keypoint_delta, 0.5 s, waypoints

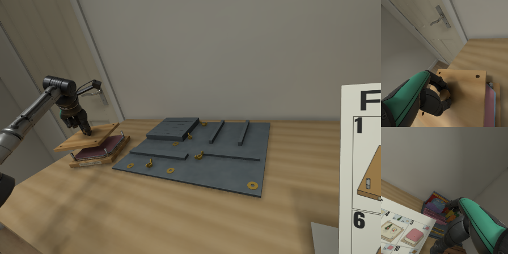R 458 -8 -60, 26 90 34, 55 -43 72, 96, tips 15 -12 123, 21 106 124, 4 106 125, -13 107 122, -28 104 102. L -462 226 615, -1 100 2, 65 2 -76, 13, tips 15 -32 124, 24 -60 125, 6 -59 125, -10 -43 56, -22 -41 51. Base. Head 39 11. Camera 330, -8 42 90, 98 20 0

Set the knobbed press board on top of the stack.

R500500499t500500500 L501509500491500511507500491t501493498i500504499m500503499r500500500l501501501 B500500500 E500500
